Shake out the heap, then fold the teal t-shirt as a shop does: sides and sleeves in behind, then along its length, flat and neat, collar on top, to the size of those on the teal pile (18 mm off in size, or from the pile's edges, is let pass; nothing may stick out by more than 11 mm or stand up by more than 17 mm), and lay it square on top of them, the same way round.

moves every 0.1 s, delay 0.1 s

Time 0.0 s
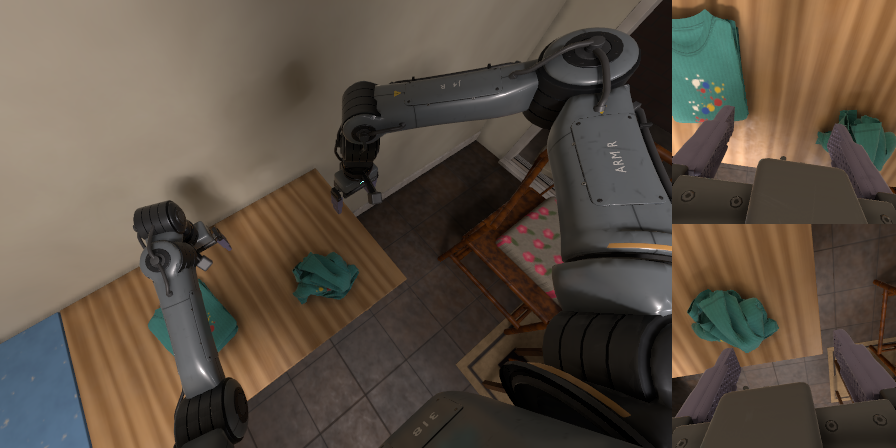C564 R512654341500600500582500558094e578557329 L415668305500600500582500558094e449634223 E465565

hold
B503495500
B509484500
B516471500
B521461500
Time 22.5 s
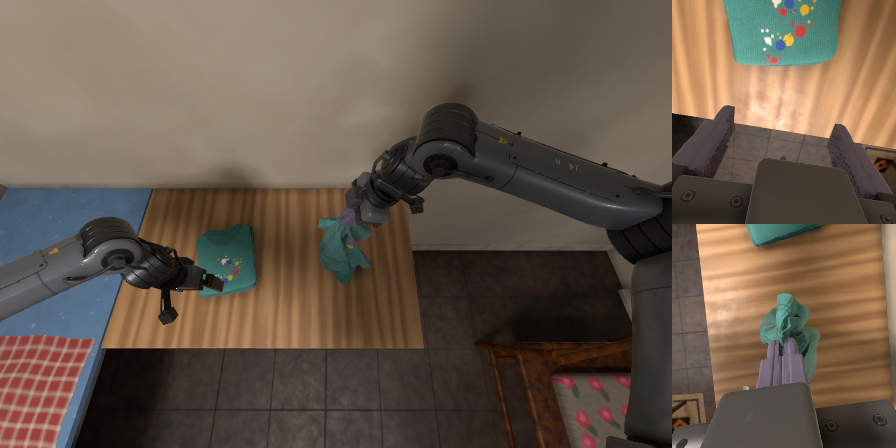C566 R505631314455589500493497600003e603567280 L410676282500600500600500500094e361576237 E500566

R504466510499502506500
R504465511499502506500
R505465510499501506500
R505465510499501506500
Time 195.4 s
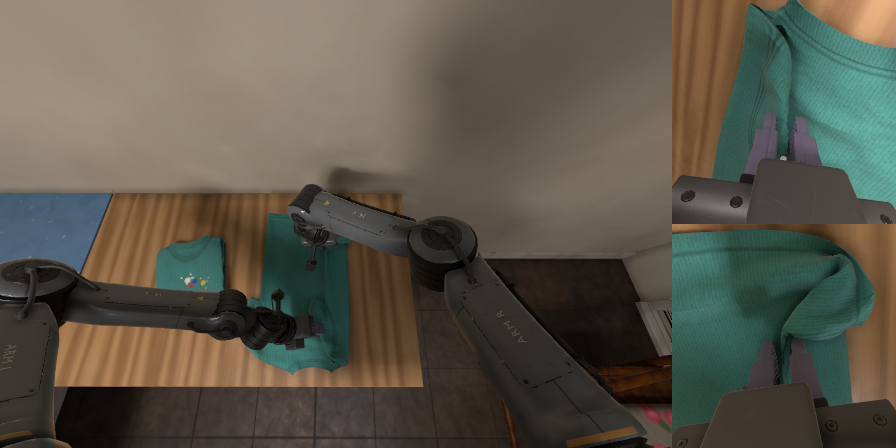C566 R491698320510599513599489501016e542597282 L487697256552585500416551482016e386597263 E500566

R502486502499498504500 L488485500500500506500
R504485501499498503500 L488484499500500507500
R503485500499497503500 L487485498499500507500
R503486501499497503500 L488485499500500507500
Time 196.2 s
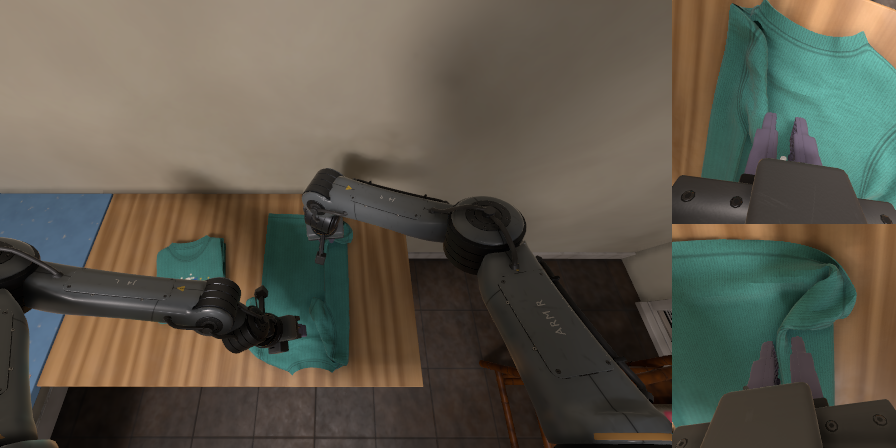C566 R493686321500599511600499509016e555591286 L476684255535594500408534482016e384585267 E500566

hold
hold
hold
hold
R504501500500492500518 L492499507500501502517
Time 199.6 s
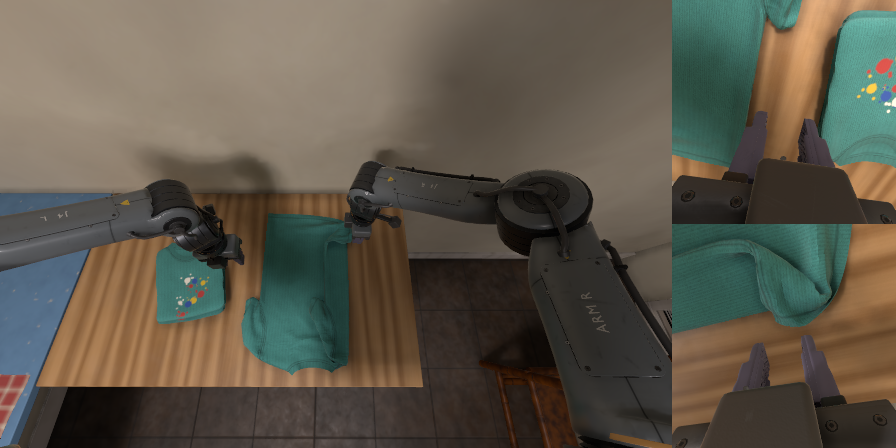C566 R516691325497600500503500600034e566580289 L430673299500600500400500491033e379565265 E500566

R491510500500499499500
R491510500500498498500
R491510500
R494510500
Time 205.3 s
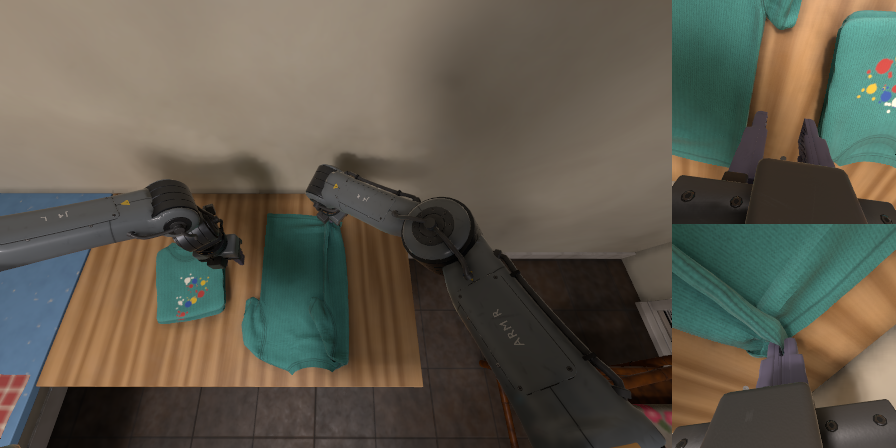C566 R495696344500598519421489560003e537590283 L430673299500600500400499491033e379565265 E500566

hold
hold
hold
hold
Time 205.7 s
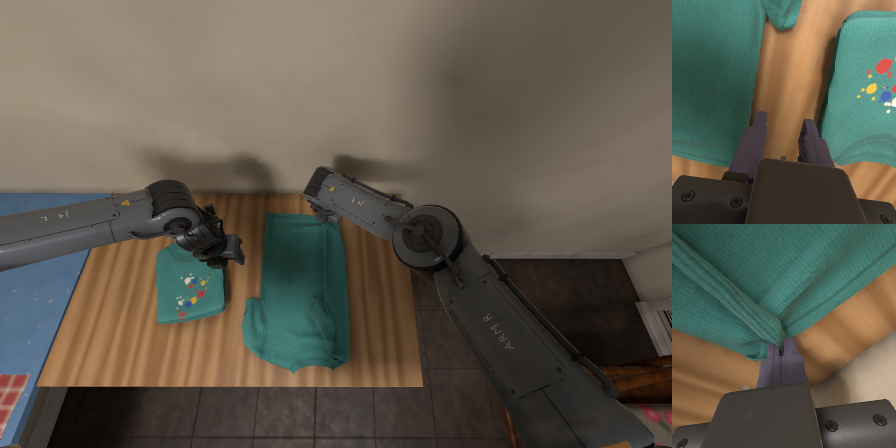C566 R494697345500598521418488556003e536591282 L430673299500600500400500491033e379565265 E500566

hold
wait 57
R505502500
R510504500e514503503
R508503500e513504502
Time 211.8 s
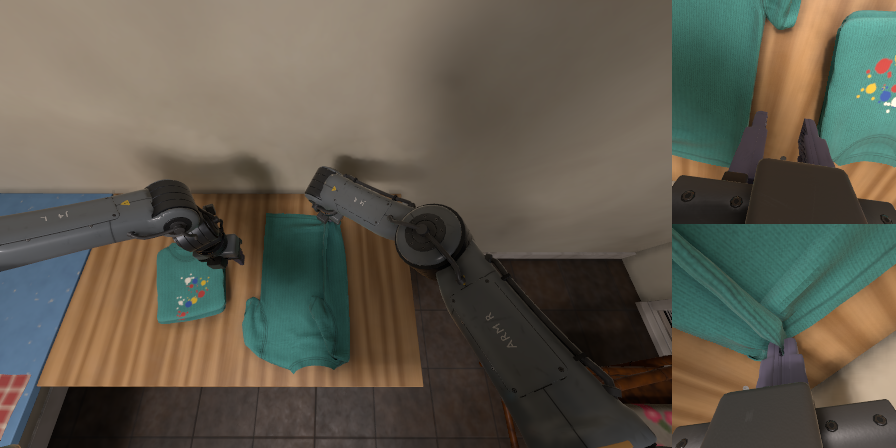C566 R497698345500598521418488556003e539591283 L430673299500600500400500491033e379565264 E500566

R503501499e505501500
hold
hold
hold
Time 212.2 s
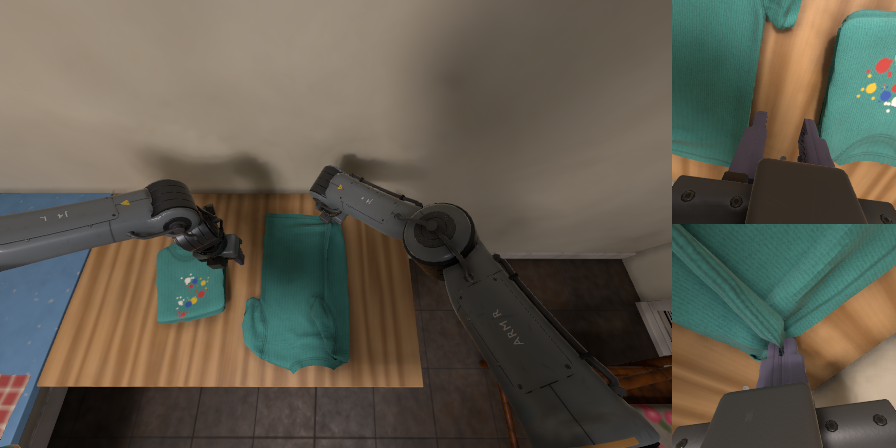C566 R497698345500598521418488556003e540591283 L430673299500600500400500491033e379565265 E500566

hold
hold
R500500501500500500519
hold
R500500500
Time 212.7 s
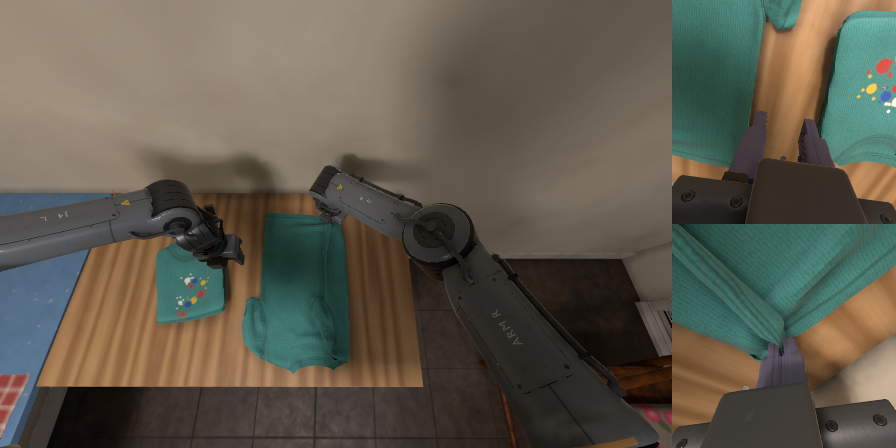C566 R497698345500598521418488556003e540592283 L430673299500600500400500491033e379565265 E500566

hold
hold
hold
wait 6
R497497499
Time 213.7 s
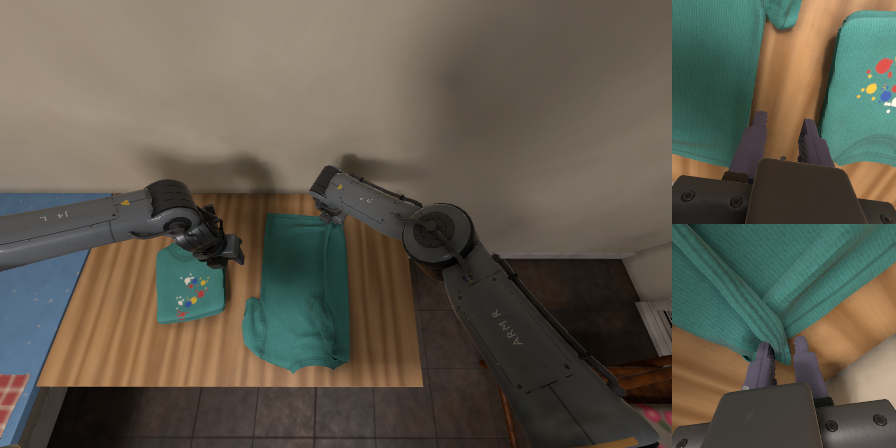C566 R497698345500598521418488556022e540591283 L430673299500600500400500491033e379565265 E500566

R491491498501500501500
R490483494500498500500
R497474486497496499500
R502469481496495499500
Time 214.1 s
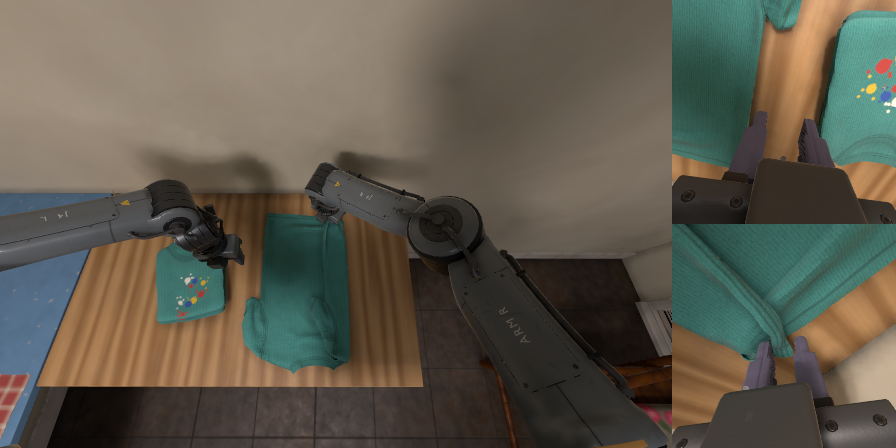C566 R494691341499598519416489554022e543585286 L430673299500600500400500491033e379565265 E500566

R504468479495495499500
R507473474495495499500
R515483468496494500500
R522490464496494500500
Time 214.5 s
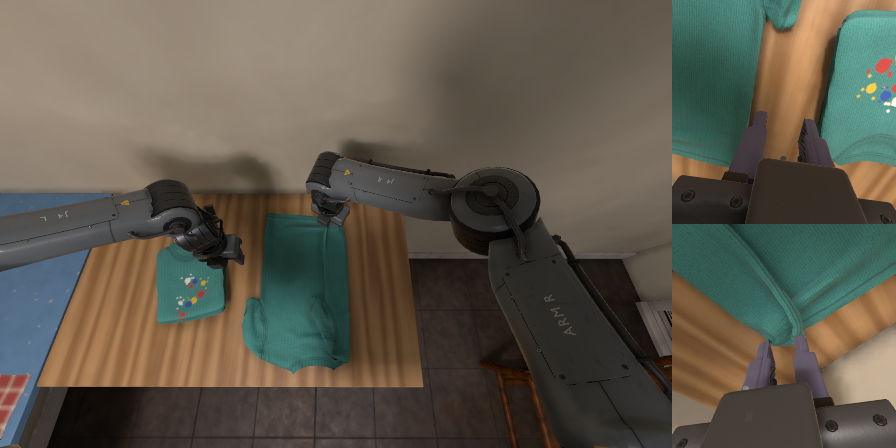C566 R498679330499599514412493547022e556576289 L430673299500600500400500491033e379565264 E500566

R523491463496495499500
R522491463497495499500
R522491462497494500500e530488499
R523491462496494500500
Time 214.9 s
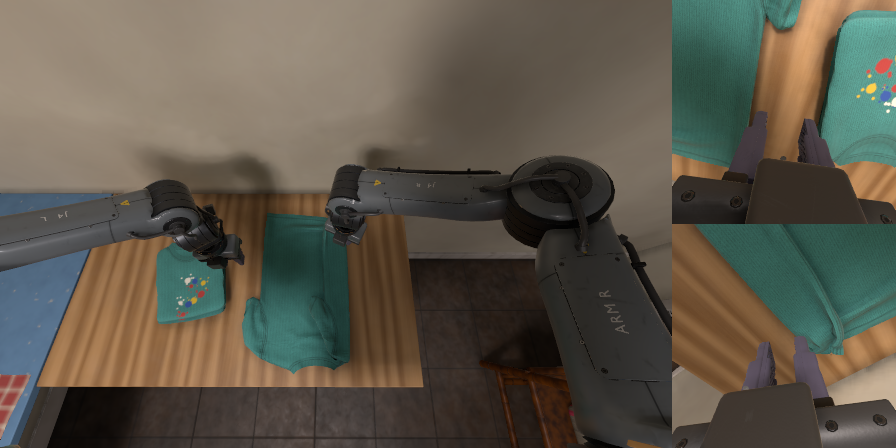C566 R509675313499600509408495539022e571571289 L430673299500600500400500491033e378565264 E500566

R522491463496494500500
R522491463496494499500
R522491463496495499500
R522491463497495500500
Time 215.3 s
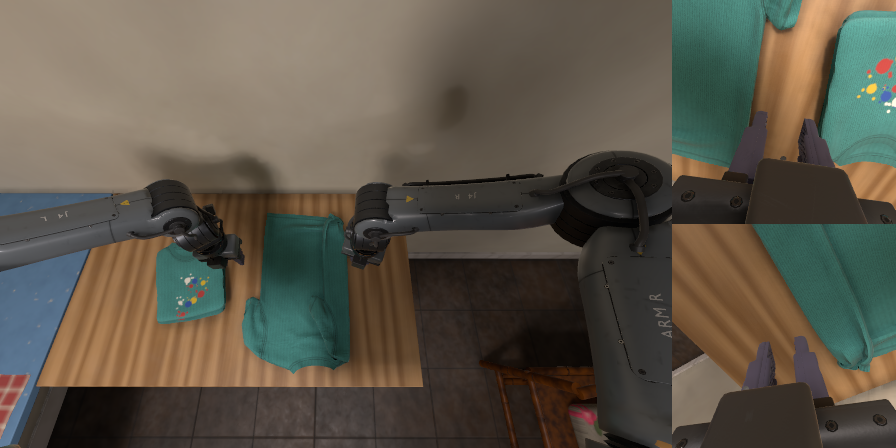C566 R518671297499600504405498531022e584567287 L430673299500600500400500491033e379565264 E500566

R523491463497494499500
R518494472497496499500e517494495
R507498487498498500500e507496497
Re500498500
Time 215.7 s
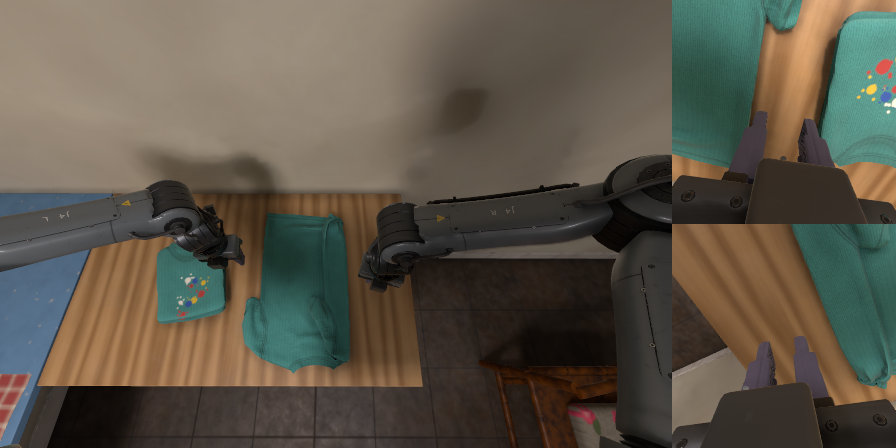C566 R526668285499600501403499525022e591565285 L431673299500600500400500491033e379565265 E500566

hold
hold
R500500501
R499501503500501500514
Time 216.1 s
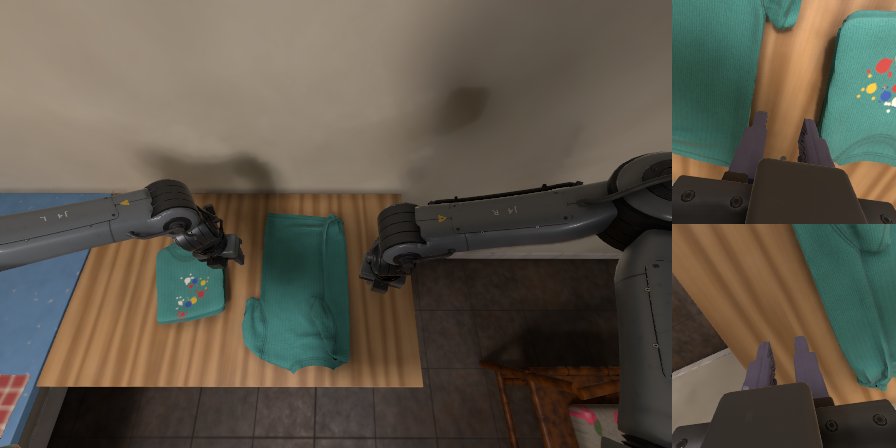C566 R526668285499600500403499525022e591565285 L430673299500600500400500491033e379565264 E500566

R491505516502501500500
R483509530503501500500
R480511537503502500500
R481511538504502500500
